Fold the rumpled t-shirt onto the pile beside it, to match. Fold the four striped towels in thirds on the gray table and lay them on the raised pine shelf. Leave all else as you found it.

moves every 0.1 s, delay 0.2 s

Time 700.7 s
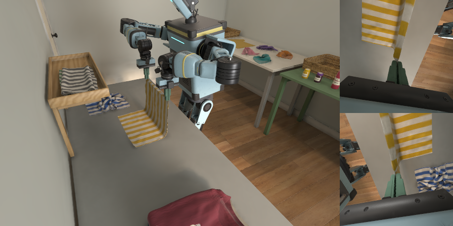C534 R464649560501600500411500455002e425581625 L501649488500600500589500545002e563588444

R518518509502500497500 L518519508501500497500e505504500
R516517509 L517518507
R510511506 L510510504500500499500
R504505503501499499500 L504504501
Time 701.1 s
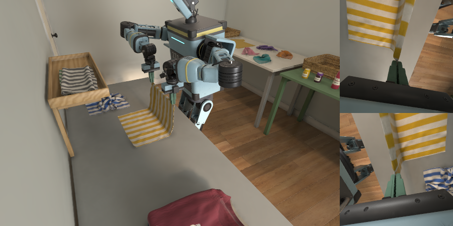C534 R471657564504600502411504455002e425585623 L508657492503600502589496545002e565590444

L500501499500500499500
R498500500500500500500
L500500498
hold
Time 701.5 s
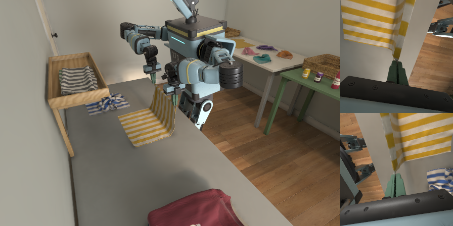C534 R472658565505600502411505454002e425586623 L509658493504600502589495545002e565591443

hold
hold
hold
hold
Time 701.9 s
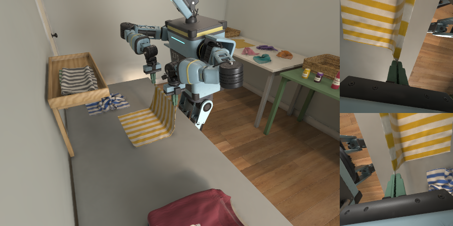C534 R472658565504600502411505455002e425586623 L509658492504600503589495545002e566591444

hold
hold
hold
hold
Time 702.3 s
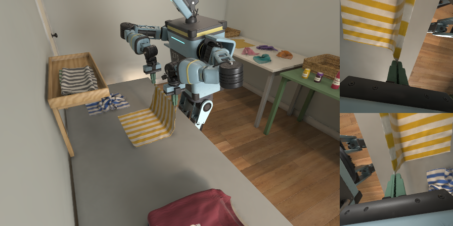C534 R472658565504600502411505455002e425586623 L509658492504600503589495545002e566591444

hold
R508511504502500497500 L508511503501500496500
R517523508504500493500 L517523506503500493500
R518528509505500492500 L519528507503500492500
R515526508505500492500 L515527506503500492500
R511525506504500492500 L511526504503500492500
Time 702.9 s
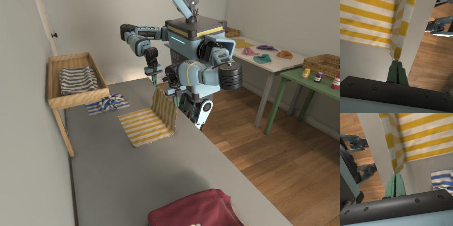C534 R477664567511599505411512455002e425593622 L514664494511599506588488545002e565594443

R507525505504500493500 L507525502503500492500
R502524502503500494500e500516498 L503523500503501494500
R498523500503500496500e501514498 L499523498502501495500e486506500
R494523498503500497500e501515499 L495523496501500496500e484505501
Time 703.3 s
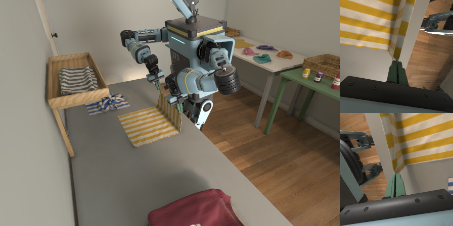C534 R481675569521597511413524456002e425602622 L518675497521597511587476544002e561598443

R492521497502500497500e502514500 L491521495501500497500e484505502
R490521496502500496500e502514500 L490520495501500497500
R488520495502500496500 L488519493501500496500
R485519493502499497500 L486518492502500496500
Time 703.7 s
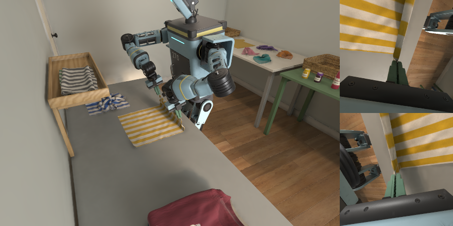C534 R479684568527595514415530457002e426608621 L516684495527595514585470543002e554601444

R482518492502499497500 L482518491502500496500
R478516490502500496500 L478516489502500496500
R475515488502500496500 L475515487501501496500
R475514488502500496500 L476514487501501496500
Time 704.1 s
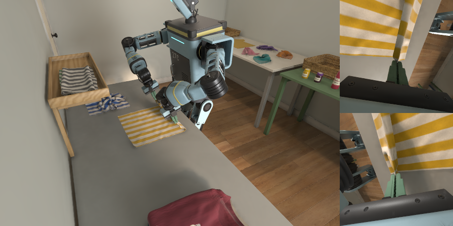C534 R472692565532593516417536458002e427613621 L509692492532593517583464542002e546605445

R476513489503500496500 L477513488502500496500
R479512490 L480511490501500497500
R482511491501499499500 L482510491500500498500
R483510492501499499500 L484509492500500499500e484504507
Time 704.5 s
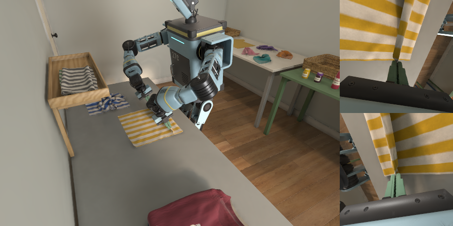C534 R462697560538590519419543460002e429618618 L500697487538591519581458541002e537608448

R485508493501500499500 L485509492501500499500e485504507
R487507494500500499500 L486507493501500499500
R489506495500500499500 L489506495
R493503497501500499500 L494503497500500499500
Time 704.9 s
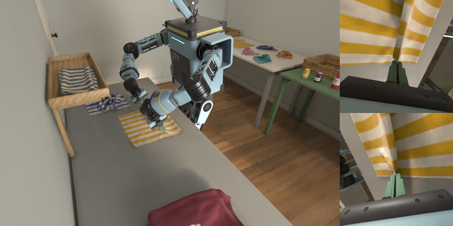C534 R456701556540589521420545460002e431620614 L493701484540590520580455541002e531610451

hold
hold
hold
hold
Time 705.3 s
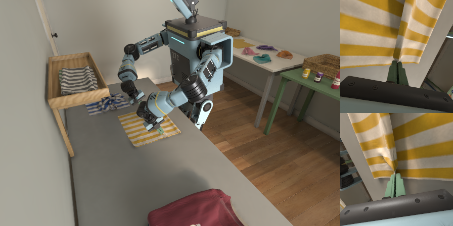C534 R454702555541589521421546460002e431621613 L491702483541589521579454540002e529611452

R503503502 L503503501
R506505504499500500511 L506505503500501500511
hold
R500501500500500500517e499497499 L500501501500500500516
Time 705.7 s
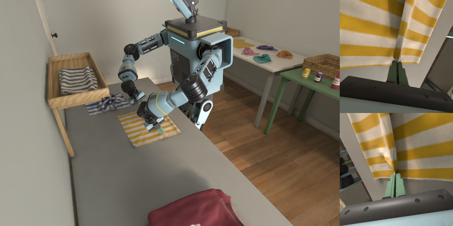C534 R455703556541589521421546460009e431622614 L492703483541589520579454540010e530612452

R498500498 L497500499
R496500497500500501504 L496500498500500500505
R494498497499500502500 L494497497499500502500
R491495496499500502504 L491495496498500503504
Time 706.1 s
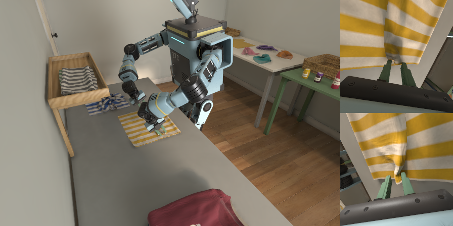C534 R454704556540589521420545460030e431621613 L492704483541589520580454540030e530612452

R488493494498500503500 L488493495498500503500
R486490492498500504503 L486491494498500503500
R482487491497500506500 L482487491497500506500
R478483489496500509503 L477482489496500509506
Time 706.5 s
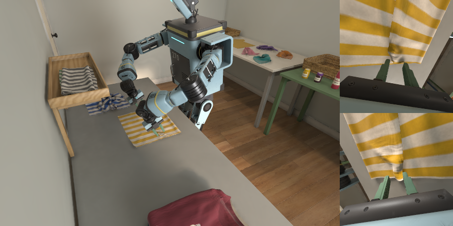C534 R450701553536591518418541459037e431619613 L487701481537591518581459541034e529610452

R473477487495500510500 L473477487495500511500e500483497
R472475486495500510500 L472475486495500510500e499482498
R481484491497500506500 L482483490497500506500
R494494497499500502500
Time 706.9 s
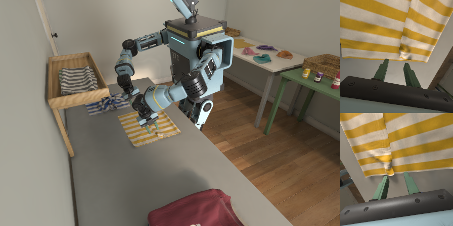C534 R439691548523597512414526456040e429611613 L476691476523597511586474544040e529604451

R500500500 L500501500
hold
hold
hold
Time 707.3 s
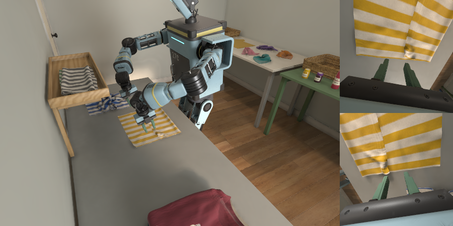C534 R437690547521597511413524456040e428610613 L475690475522597510587476544040e529603451

R489502493498500503500 L489502494499500503500
R478504487497500506500e503498490 L477504488497500506500
R473505484497500507500e504498488 L472505486496500507500
R473505484496500507500e504500489 L472504486497500508500
R474505485496500507500 L472504485497500508500
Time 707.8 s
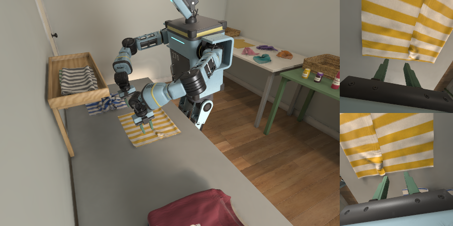C534 R431691544516598508412518456040e429610610 L468691471516598508588482544040e526604452

R473504485496500508500 L472504485496500508500
R474504484496500508500 L473505486496500507500
R475504486497500507500 L474504487497500507500
R484503491498500505500 L484502491498500505500
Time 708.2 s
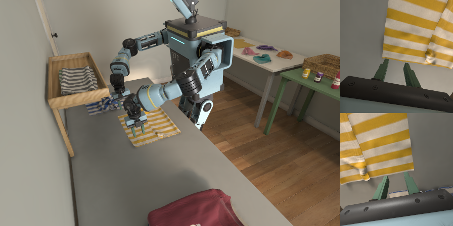C534 R420693537505600503411506455040e432611605 L457693465505600502589494545040e522606455

R494501497499500502500 L494501497
hold
hold
R499509498 L502509499e498501501
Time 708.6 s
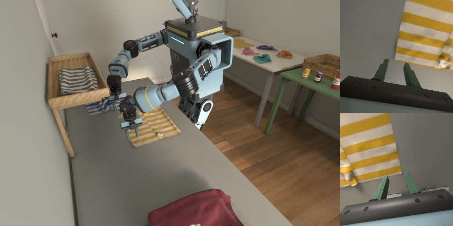C534 R414694534500600500411500455040e433612603 L451694462500600500589500545040e520607456

R497517496 L502518498
R497520496 L502521498
R497517497 L501519498
R499517499 L500518499
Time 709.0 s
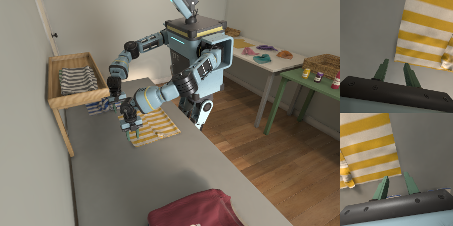C534 R414698533500600500411500455040e435616600 L451699461500600500589500545040e519610457

R500518500 L500519500
R500518500 L500517501
R500516500 L500515501
R500510500 L500510500
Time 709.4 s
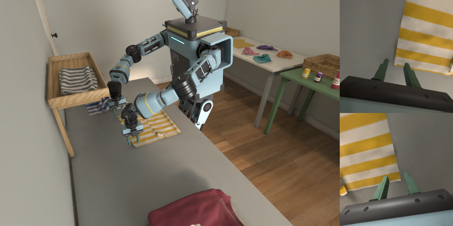C534 R413706532500600500411500455040e438621598 L452707461500600500589500545040e518615459

hold
hold
hold
R501503500500500500494 L501503500500500500494
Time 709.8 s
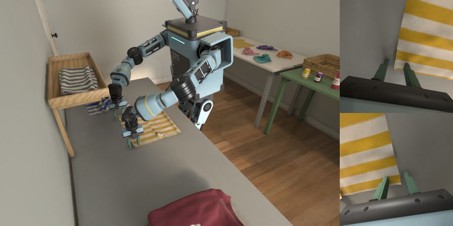C534 R413708532500600500411500455040e440623597 L451709461500600500589500545040e518616460

R502503501500500500489 L502502500500500500488
Re497497502 L502502500
R500502500499500501490 L501502499500500501495
R501502501499500501490 L502502500
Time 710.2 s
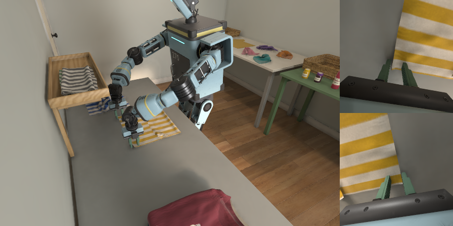C534 R414708533500600500411500455029e439622597 L452709461501600500589499545028e518616459

R501503501500500500497 L502502500500500500490
R502503502 L502502500500500500490
R502503501500500500493 L501502500500500500497
R502503501 L502502500
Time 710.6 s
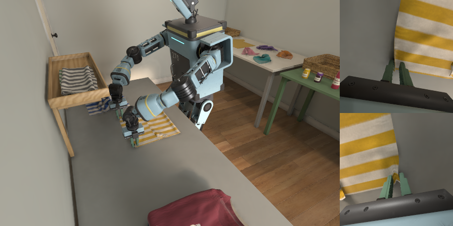C534 R414708533500600500411500455016e438621598 L453709462500600500589500545013e519616458

R501503501500500500497 L502502501500500500495
R501503501500500500500 L502502501
R501503501500500500505 L502502500500500500505
hold
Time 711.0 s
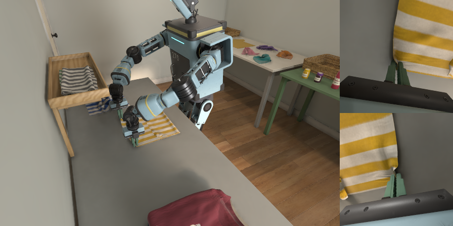C534 R415708533500600500411500455003e438621599 L453709462500600500589500545003e519615458

hold
hold
R500500500 L500500500
hold
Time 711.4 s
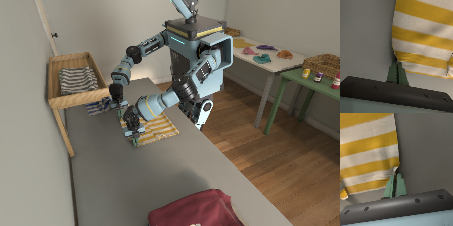C534 R415708533500600500411500455006e438621599 L454709462500600500589500545003e519615458

hold
R500500500500500500497
hold
R500501500 L500501500500500500495
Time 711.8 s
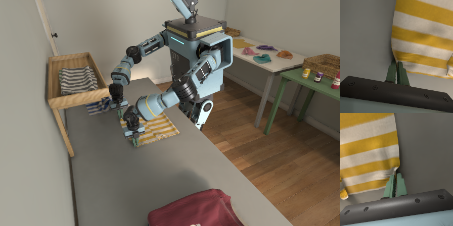C534 R415708533500600500411500455006e438621599 L454709462500600500589500545006e519615458

hold
L500501500
hold
hold
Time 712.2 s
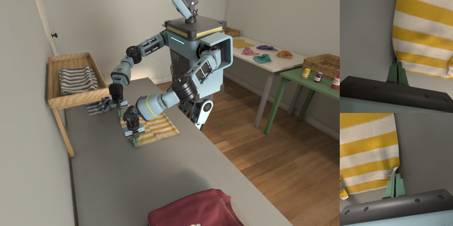C534 R415708533500600500411500455002e438621599 L454709462500600500589500545002e519615458

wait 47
R500498501 L499497500
R501496502 L499494500
R502493502 L499491500
R504490502 L500489501
R505487503499500502500 L502486501499500502500
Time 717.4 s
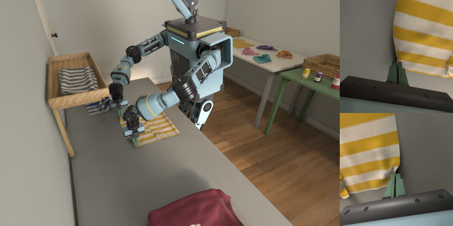C534 R415707534500600500411500455002e436620600 L453707462500600500589500545002e520614457

R506484504498500503500 L504483502499500503500
R509481505498500503500 L508481505499500503500
R510478506499500503500 L511479506498500503500
R513476507499500503500e490478514 L515477507498500503500
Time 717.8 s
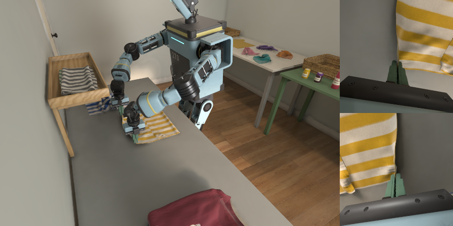C534 R418701535497600498411497455002e432614605 L454701463497600499589503545002e524610454

R517475509498500503500e490476514 L518475508498500504500
R521476511498500504500 L522476510498500504500
R525479513498500504500 L525479512498500504500e525485489
R528485514498500504500 L528484514498500504500e526488491
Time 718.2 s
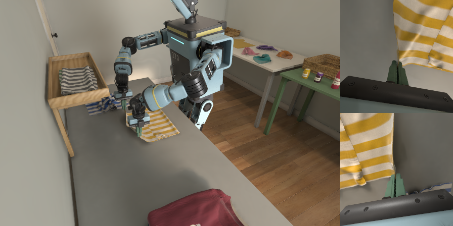C534 R424690538492600496411491455002e428604612 L461691466491600496589510545002e534603449

R530489515497500504500 L531489515498500504500e528493492
R532492516497500505500 L533493516498500505500e529497493
R535497518498500505500 L535498517498500505500
R534502517498500505500 L534503516498500506500
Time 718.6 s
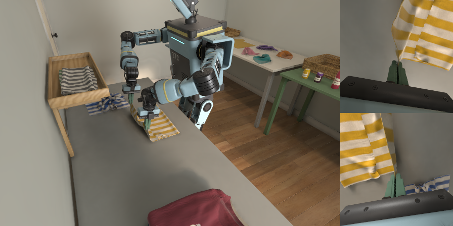C534 R436684545485598492412483455002e426599617 L473684473485599492588517544002e546599445

R533507517497500506500 L533508516497500506500
R532514516497500506500 L531514516497500506500
R530517515497500506500e503515490 L529517515497500506500
R527519513497500505500e505518488 L527519514497500506500
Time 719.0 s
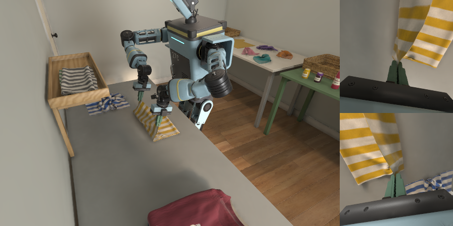C534 R451686552476596488414473456002e426601616 L488686480476596488586526543002e557603444

R525519512497500506500e506520488 L524519512497500506500
R521519511497501506500e508522488 L521519510497500507500
R519518509497501506500e508522488 L518519509497500507500
R516516508497500505500 L515516508498500505500
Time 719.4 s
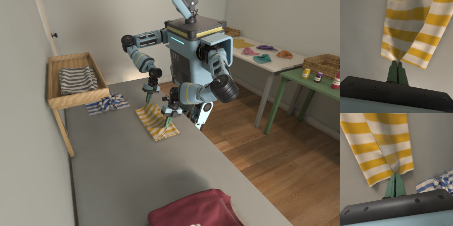C534 R462694558467593484417464458002e429610611 L499694486468593484583536542002e563609444

R513514507498500504500 L512513507498500504500
R509511505499500503500 L510512505498500503500
R507509504499500503500 L507510504499500503500
R504506502 L504505502499500502500
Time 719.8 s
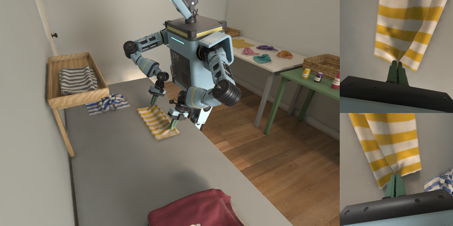C534 R468701561461590480420456460002e432617607 L505701489461590481580543541002e565615445

hold
L500500500
hold
hold
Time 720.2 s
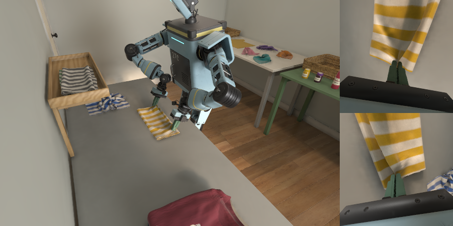C534 R469703562459589480421454460002e433619607 L507703490459589479580546540002e565616446

hold
R504500503501500497500 L503501501502500498500
R507501506502500495511 L507502502503500495511
R507501505502500495500 L507502502502500495500
R505501503501499497521 L504501502501500497521
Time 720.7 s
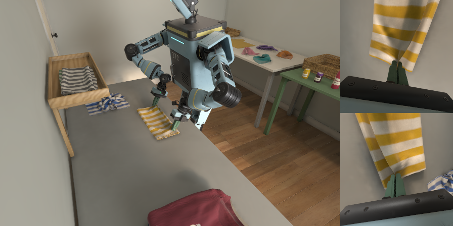C534 R470703563462590481419457460002e432619608 L507703490461590481580543541002e566615445

R503501502501500498500 L503500502501500498500
R503500502501500497505 L503500502501500498505
R506498503502500496500 L506499503502500496500
R509496504503500495504 L509496505503500494504
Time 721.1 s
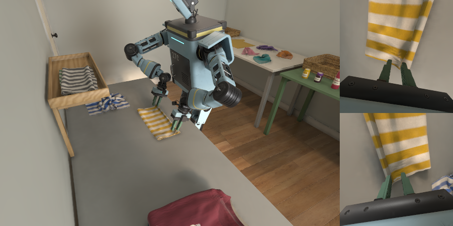C534 R472703564466592482418462459030e432619609 L510703491466592483582538542030e566615445

R510495505503500494500 L510494505503500494500
R509493505503500493500 L510493504503500493500
R507492503504500492500e496489503 L507492503504500491500
R504491500505500490506 L503491502505500490506
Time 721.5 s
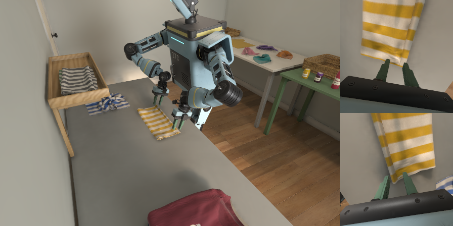C534 R476702566473595486415470457034e431618610 L513702493473595487585530543035e567613445

R502490498506500489500 L499489502505500489500
R501488497506500489503 L498488503505500489500
R500486496506500489500 L495486502505500489500
R498485495505500490500 L494485502505500489500
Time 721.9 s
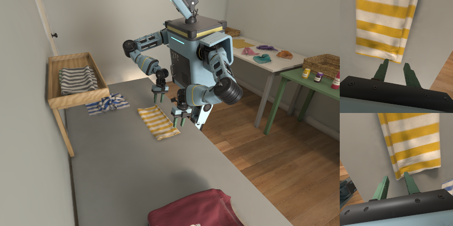C534 R478697566488599494412486455043e429612613 L514697494488599494588514545041e564609444

R498490496503500493500 L496490502504500493500
L498497501501500497503
R500500500 L500500500
L500500500500500500500
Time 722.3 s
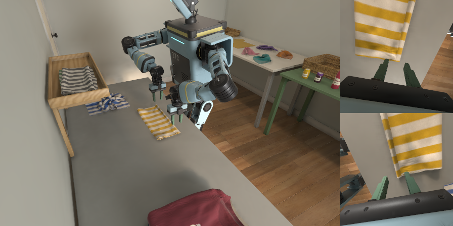C534 R477692564500600499411500455043e427609615 L512692495500600500589500545041e560606444

hold
hold
R497510498500499501503 L501510501500500501500
R494520497500499502505 L501520502499500502505
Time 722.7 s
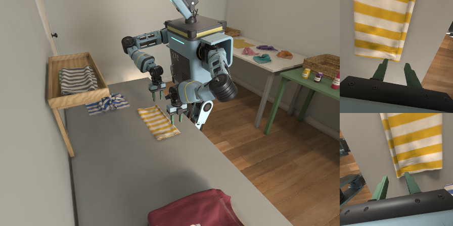C534 R478692564500600499411500455043e427609615 L512692495500600500589500545044e560606444

R495524497499500502500 L501524502499500502500
R496522497499500502500 L500521501499500503500
R498520499 L500519501
R500518500 L500519500
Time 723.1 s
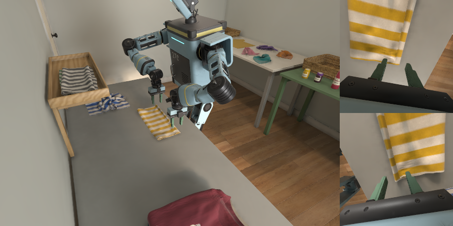C534 R476700563498600499411498455048e429614614 L512700496498600499589502545049e558611445

R500517500 L500518500
R500516500e503507497 L500515500e493505502
R500509500 L500509500
R500503500 L500503500
